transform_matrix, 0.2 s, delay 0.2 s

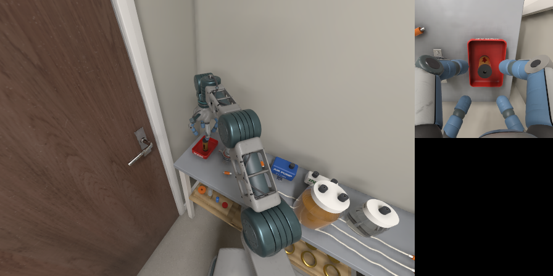R 595 402 153, 0 0 -100, 84 54 0, 70, tips 0 -45 157, 45 0 157, 0 44 157, -44 0 157. Base. Camera 17 190 722, 67 23 -71, 33 -95 0
matrix: -0.542 0.840 0.003 0.595 0.840 0.542 0.001 0.402 -0.001 0.003 -1.000 0.153; gripper: 0.070; thumb: 0.000 -0.045 0.157; index: 0.045 0.000 0.157; middle: 0.000 0.044 0.157; ring: -0.044 0.000 0.157
base: 0.000 0.000 0.000

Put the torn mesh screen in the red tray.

matrix: -0.542 0.840 0.001 0.547 0.840 0.542 -0.001 0.391 -0.001 0.000 -1.000 0.199; gripper: 0.071; index: 0.044 0.000 0.157
